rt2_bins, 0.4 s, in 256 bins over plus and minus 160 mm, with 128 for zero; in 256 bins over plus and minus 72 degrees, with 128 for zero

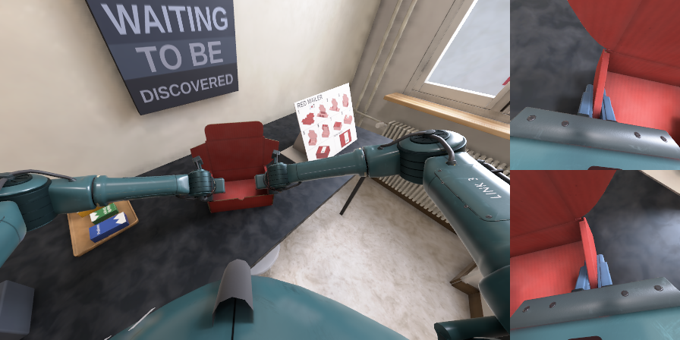R 569 -95 24, 61 4 -79, 6 -100 0, 9. L 557 120 25, 60 5 -80, 6 -100 -2, 9. Base. Camera 113 -7 517, 74 -6 -67, -9 -100 0

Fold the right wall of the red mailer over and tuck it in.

0 105 123 128 128 128 125 199 111 124 129 128 128 125 199 128 128 128
